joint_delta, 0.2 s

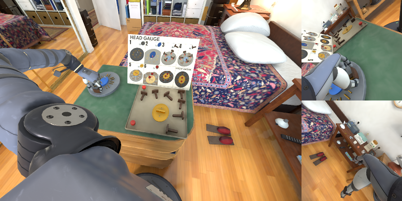R joints 113 43 -93 108 -107 103 -83, 540 -211 294, -1 0 -100, 80 -60 0, 96, tips 15 -12 123, 21 106 124, 4 106 125, -13 107 122, -28 104 102. L joints 54 101 -86 70 148 -73 -112, 286 633 45, 0 0 -100, -49 87 0, 28, tips 15 -18 124, 15 -76 125, 6 -45 62, -10 -43 56, -22 -42 51. Torso joints 596. Base. Camera 109 50 553, 49 41 -77, 64 -77 0

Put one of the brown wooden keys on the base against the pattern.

R500500500500500500500500 L503511515511490490515504t500503500i500497500m500502506r500502504l500501504 B500500500
